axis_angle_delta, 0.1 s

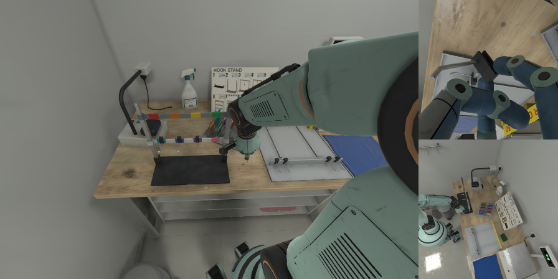R 296 -159 163, 8 -29 -95, 80 -55 24, 24, tips 0 29 102, 12 8 148, -16 6 149. Base. Camera 43 168 626, 60 -37 -71, -52 -85 0

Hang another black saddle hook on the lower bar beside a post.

position: 2.1 3.6 1.0; rotation: -0.95 -0.28 0.15 6.8; gripper: 0.9; thumb: 0.0 0.0 0.0; index: -0.8 -0.1 -0.3; middle: 0.8 -0.1 -0.3
base: 0.0 0.0 0.0
